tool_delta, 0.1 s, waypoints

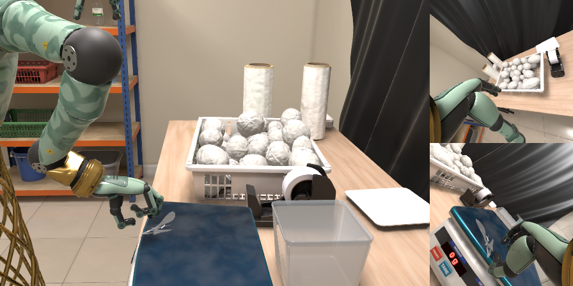R -124 363 635, 28 96 5, 94 -29 18, 12, tips 14 22 90, 14 56 91, 5 37 61. L -258 16 932, 0 100 0, -68 0 -73, 81, tips 13 10 103, 18 -89 104, 3 -89 105. Camera 502, 0 32 95, 100 -1 0

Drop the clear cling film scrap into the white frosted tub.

R499499502501500500499t500500500i500499500m500500501 L500500500500500500500
